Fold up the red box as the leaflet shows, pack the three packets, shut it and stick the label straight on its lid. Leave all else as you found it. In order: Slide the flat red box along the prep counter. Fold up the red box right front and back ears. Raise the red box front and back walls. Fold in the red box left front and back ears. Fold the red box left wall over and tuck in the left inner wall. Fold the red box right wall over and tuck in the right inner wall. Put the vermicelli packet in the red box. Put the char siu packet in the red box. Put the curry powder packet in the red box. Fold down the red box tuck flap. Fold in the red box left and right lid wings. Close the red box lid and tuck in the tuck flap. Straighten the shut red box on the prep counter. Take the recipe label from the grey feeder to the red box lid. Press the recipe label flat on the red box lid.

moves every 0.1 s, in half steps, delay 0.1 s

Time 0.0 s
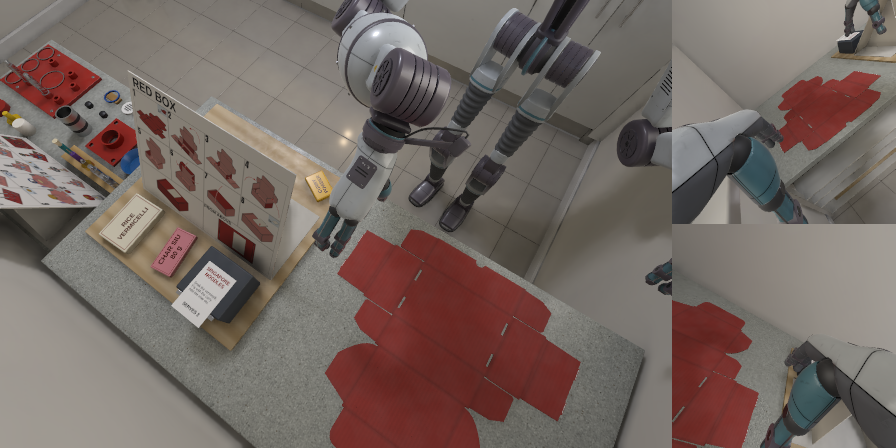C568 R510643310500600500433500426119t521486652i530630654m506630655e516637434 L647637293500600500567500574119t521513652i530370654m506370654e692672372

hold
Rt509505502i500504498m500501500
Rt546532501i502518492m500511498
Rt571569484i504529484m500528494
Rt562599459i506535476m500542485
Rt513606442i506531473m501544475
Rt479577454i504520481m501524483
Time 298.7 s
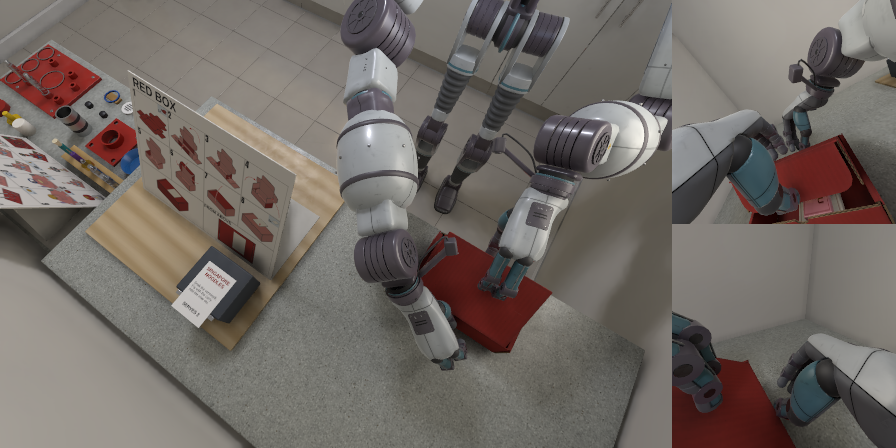C568 R557675263552585501511494401019t521538653i530578655m506578655e521617400 L574657290490595471534531589059t522482653i530402655m506402654e683660378

L500526500
L500524500506500499500
L500520497513500495500
Rt501496501 L501518496520500492500m500502501
L500516497526500491500t501494500i500502500m500500501
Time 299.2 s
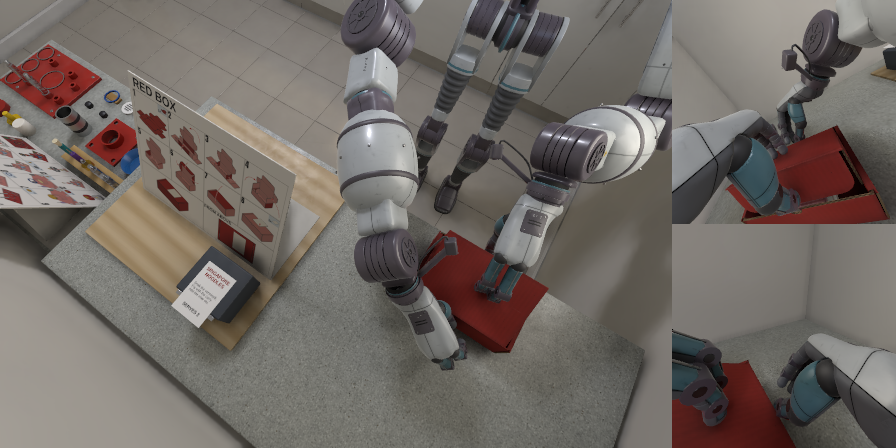C568 R557675263552585501511494401019t521539653i530578655m506578655e521617400 L575662291492597478535524591063t521485653i530402655m506400654e681660377

L503520500529500491500t501494500m500500501
L505520503527500490500t501496500i500499500
Rt502495501 L508522506524500490500t501500500i500495500m500498501
Rt502496500 L510522507520500492500t500502500i500494500m500498501
L510518507515498496500t500503500m500499500
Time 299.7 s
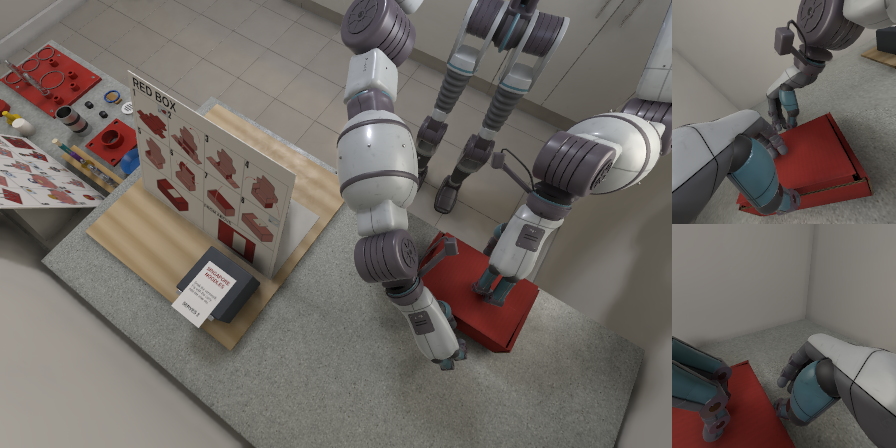C568 R557676263552585501511494401021t522536654i530578655m506578655e521617400 L576666292500600498536502593065t521484654i530400655m506398654e677657373

R502498501499500502500 L509514509t500505500i500495500m500497500
L507512507i500496500m500497500
Lm499497500
Rt500498501
Lm499500500
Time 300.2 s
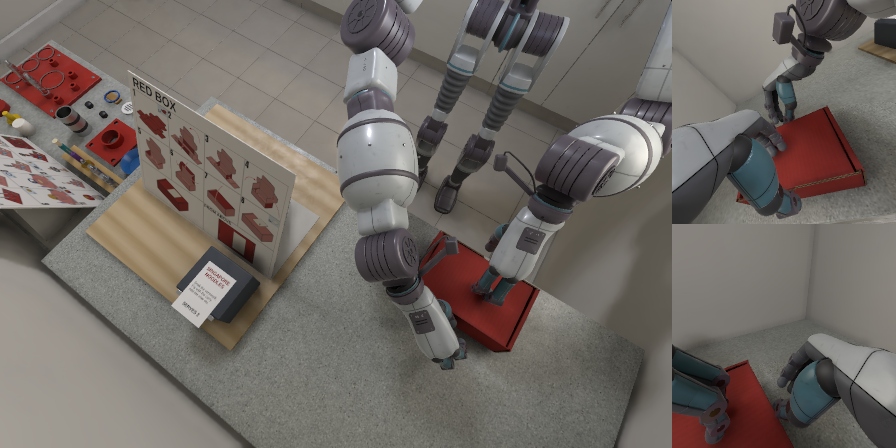C568 R557675263552586501511494401020t522537653i530578655m506578655e521617400 L578667294500600501536499593075t521489654i530394654m506393654e677658374

Li499500500
Rt500498500 Lm500501501
R501502498
R494494491t500498500 L503506500
R482480480 L503500500i499501501
R471452482t500501500 L501492498m499502501
R465424497499502502500 L501482498i500501500
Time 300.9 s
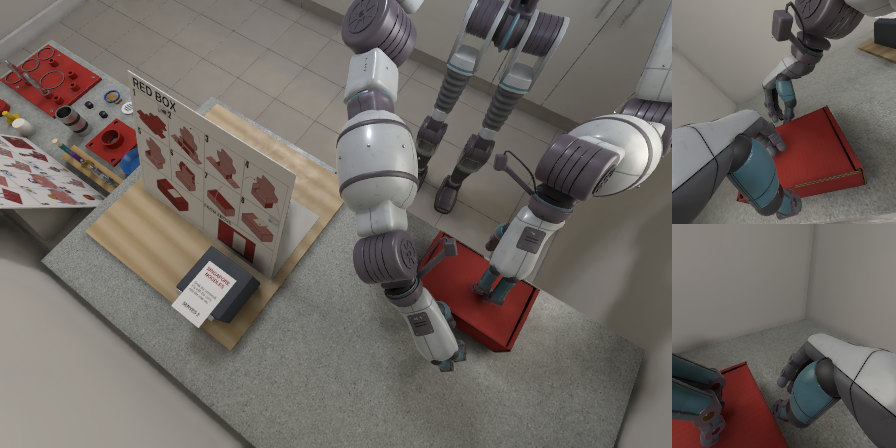C568 R555673261552585501511494401022t522535653i530578655m506578655e521614398 L578667294501600501536498593076t521490654i529394655m506393655e677658373

R462418527498508503500t500499500i500504500m500504500 L498466499503502500500m500501500
R463434557498514506500t500494500i500507500m500507500 L494454498501504498500
R464460580497520508500i500507500m500507500e392506595 L487460491498510499500t500503500i501496500m501496499
R464476592495522511500e395508607 L472488473497522500500t500507500i501493500m500492499
R467486599495524511500e406512613 L466516461496532502500t500510500i500490500m500490500
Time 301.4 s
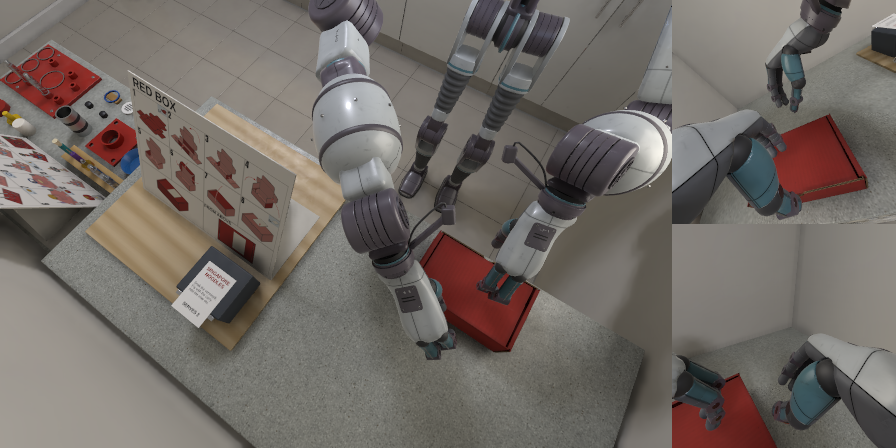C568 R545656272546588492500492400033t522531653i530585655m506585655e496613417 L576658292501600501541498591078t521491654i530393655m506393655e674653368

R470488601495526511500 L468524463496530502500t500511500i500489500m500489500
R471488600495526511500 L477520474498522503500t500511500i500489500m500489500
R470484601495526511500 L489508488t500511500m500489500
R467488602496526512500 Lt500510498i500494500m500489500
R467490602496526512500 Li500493499
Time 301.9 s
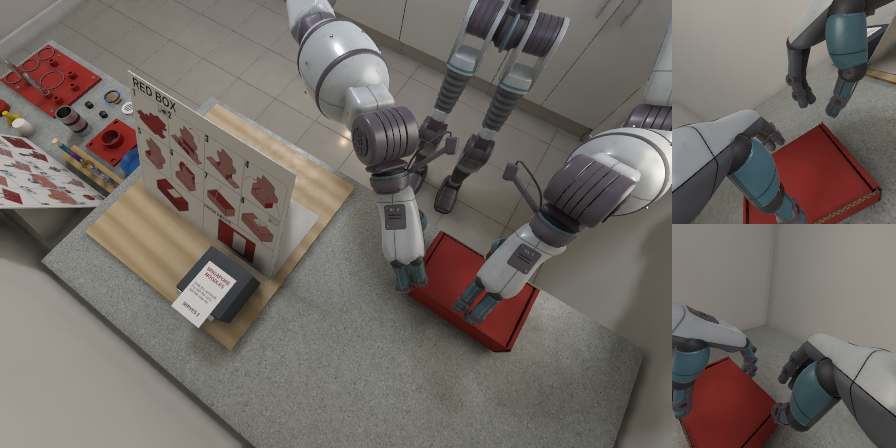C568 R537652298532592477477484404034t522531653i530586655m506586655e481617445 L570662285500600500557500582112t521508653i530377655m506375655e674651364

R469490600496526512500
R468490597496526512500
R470490591496526512500e480504577
R475492578498522510500 L500502500
R482496556500514507500
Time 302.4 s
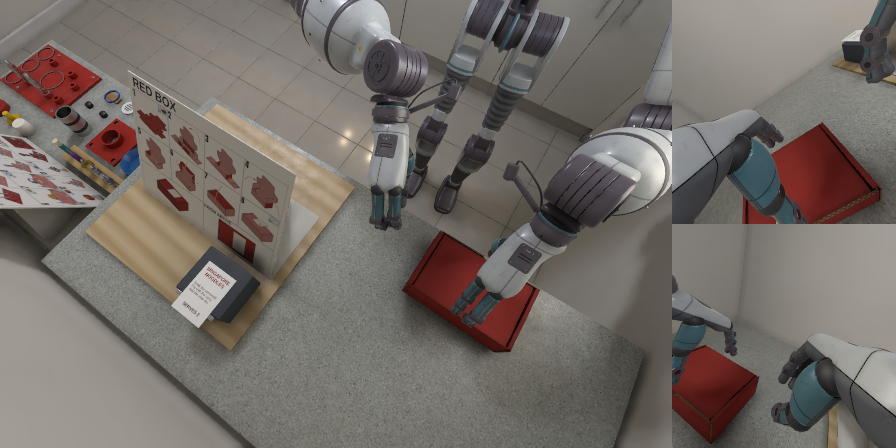C568 R528649323516593466457476413034t522531653i530586655m506586655e475620467 L570662285500600499557501582119t521513652i530371654m506370655e674651365

R492502526
R495504504502502501500
R498502496
hold
hold
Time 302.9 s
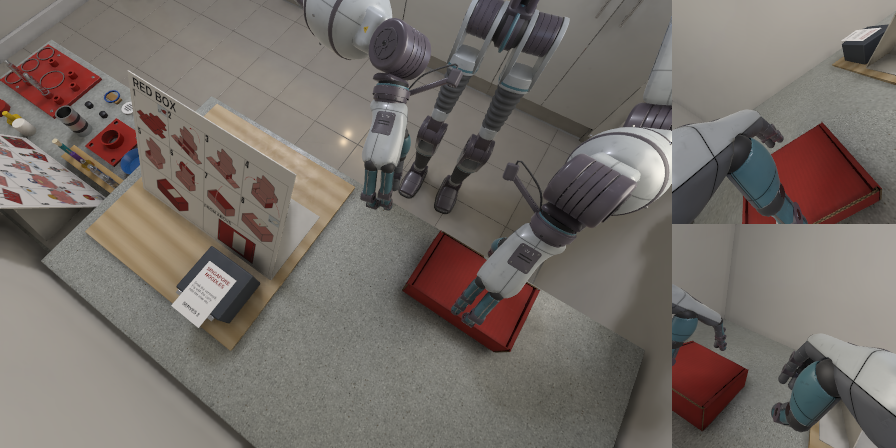C568 R526648328512593466454475415034t522531653i530586655m506586655e474620469 L570663285500600499557501582119t521513652i530371654m506370655e674651365

L499500502500502500500
L498500503
hold
hold
L500500500
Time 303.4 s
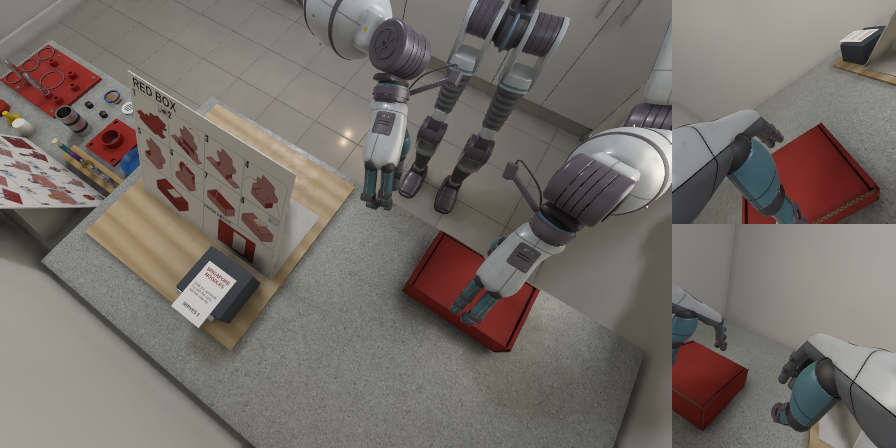C568 R526648328512593466454475415034t522531653i530586655m506586655e474620469 L570662286500600499558501582119t521513652i530371654m506370655e674651365

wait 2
Lt501502500i500497499
Lt501509497i500489495m500494497
Lt500519490i500478487m500486491
Lt502526483i500474480m500476483
Lt499522482m500477481
Li500488488
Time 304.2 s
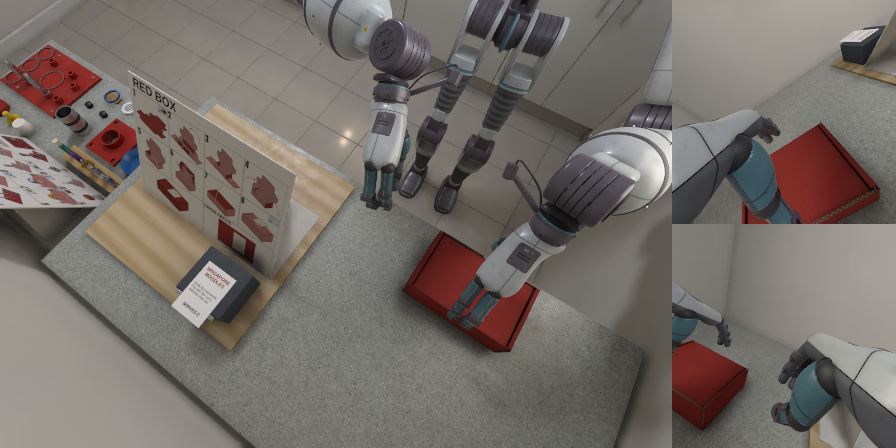C568 R526648328512593466454475415034t522531653i530586655m506586655e474620469 L570662286500600499558501582119t523537639i530348639m506351642e674651365

Lt499505494m500493493
Li500498497
hold
L500510500
L500528500
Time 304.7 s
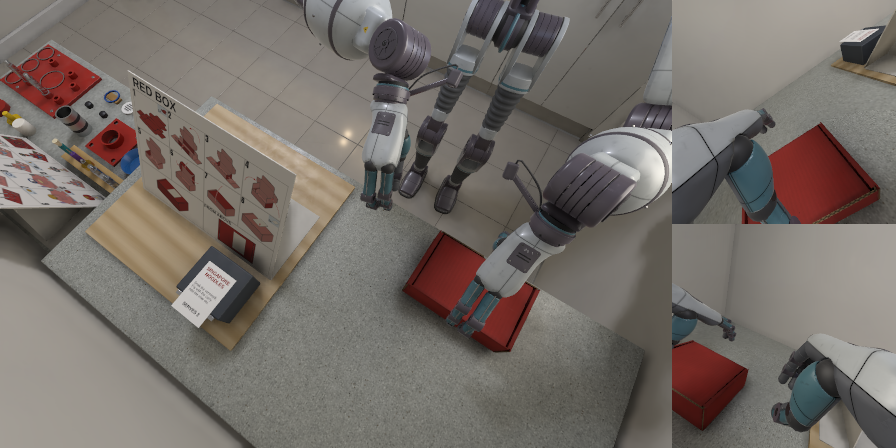C568 R526648328512593466454475415034t522531653i530586655m506586655e474620469 L570663286500600499558501582119t522545630i530340630m506340632e674651365

L502544501
L503548500
L503548500500498500500
L500548500
L500536500
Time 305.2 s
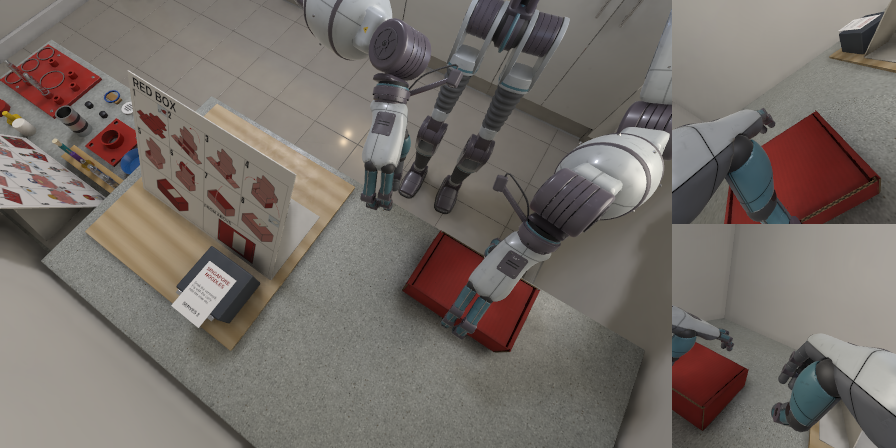C568 R526648328512593466454475415034t522531653i530586655m506586655e474620469 L570675286500600500557500582119t522545630i530340630m506340632e675655369

L500518500
hold
hold
Lt500498501i500502502m500502502
Lt500494504i500505505m500505505
Lt500492508i500508508m500508508
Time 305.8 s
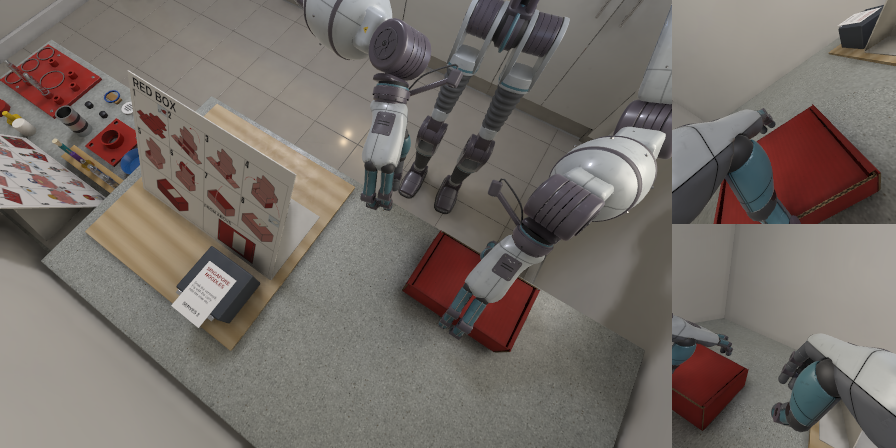C568 R526648328512593466454475415034t522531653i530586655m506586655e474620469 L570677286500600500557500582119t522543631i530342632m506342634e676655370

Lt500492508i500510509m500510509
Lt500502498i500511509m500511509
Lt500504495i500511509m500511509
Lt500505494i500511508m500511508
Lt500496503i500500499m500499499
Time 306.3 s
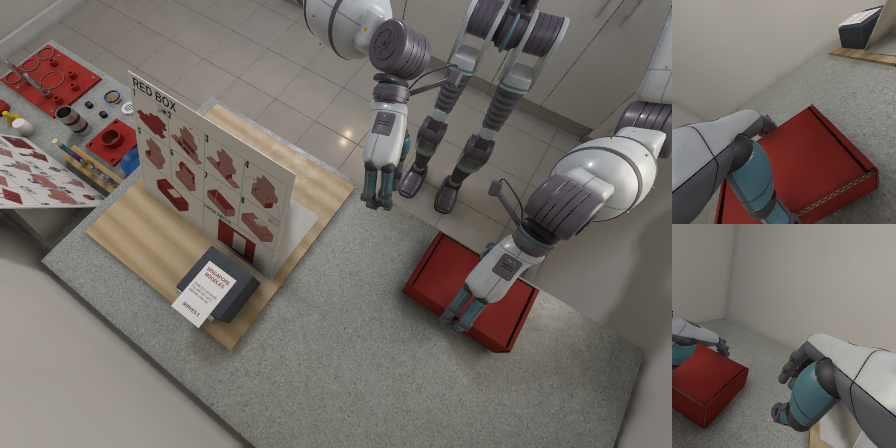C568 R526648328512593466454475415034t522531653i530586655m506586655e474620469 L570677285500600499557501582119t521542632i530355645m506358648e675655370

L502504501t500491507i500502499m500498497
Lt500488508i500503500m500498497
Lt500489507i500506502m500502500
Lm500502500
Lt500498501i499504501
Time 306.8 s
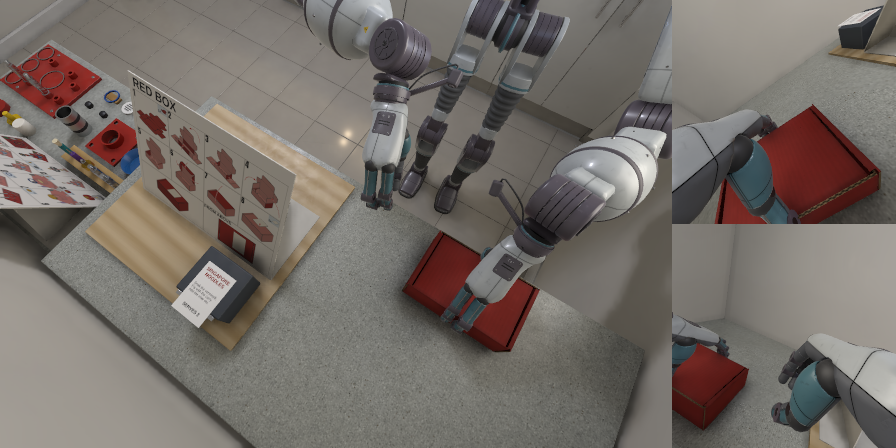C568 R526648328512593466454475415034t522531653i530586655m506586655e474620469 L570677285500600500557500582119t521528643i530359645m506358646e676655370

Lt500498502i499504503m500503502
Lt501496503i500505504m500503503
Lt501494503i500506504m500504503
L502502501501504498500t501492503i500509505m500505503
L500504500501512498500t500491503i500511505m500505503
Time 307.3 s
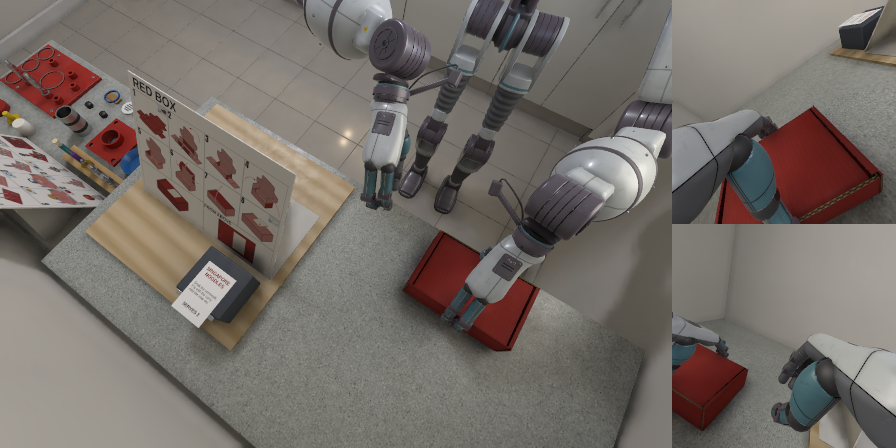C568 R526648328512593466454475415034t522531653i530586655m506586655e474620469 L570677285500600499558501581119t522526645i530359647m506362649e676655369

L498504496501522498500m500505502
L496504495501532498500t497491503
L495504494501538498500
L495504494503542500500t496492502
L496504492503542500500
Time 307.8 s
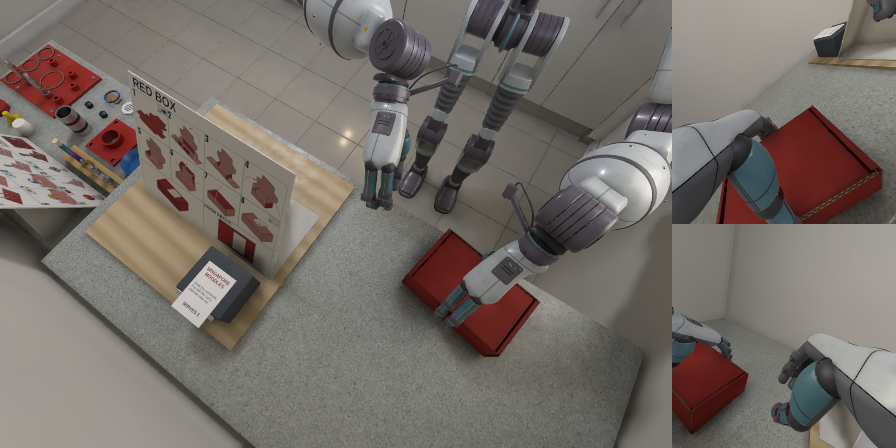C568 R526648328512593466454475415034t522531653i530586655m506586655e474620469 L569677284500600499577501563119t523524645i529359647m506363650e679651364

L496504492501542498500
L497504493501542498500
L497504493501540498500
L496504492501540498500
L495504494501542498500
